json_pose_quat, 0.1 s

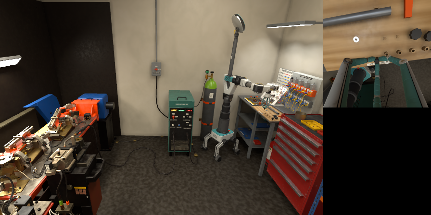R 212 -476 934, 0 -1 -100, -92 -40 0, 11, tips 0 -13 199, 10 6 199, -11 6 199. Base. Camera -2081 -1893 1830, 43 83 -36, 89 -46 0
{"arm": {"position": [0.212, -0.476, 0.934], "rotation": [0.003, 0.837, -0.547, 0.001], "gripper": 0.011, "thumb": [0.000, -0.013, 0.199], "index": [0.010, 0.006, 0.199], "middle": [-0.011, 0.006, 0.199]}, "base": [0.000, 0.000, 0.000]}

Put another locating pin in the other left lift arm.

{"arm": {"position": [0.251, -0.412, 0.934], "rotation": [-0.002, 0.896, -0.444, 0.000], "gripper": 0.000, "thumb": [0.000, -0.001, 0.195], "index": [-0.006, -0.004, 0.192], "middle": [0.005, -0.002, 0.192]}}
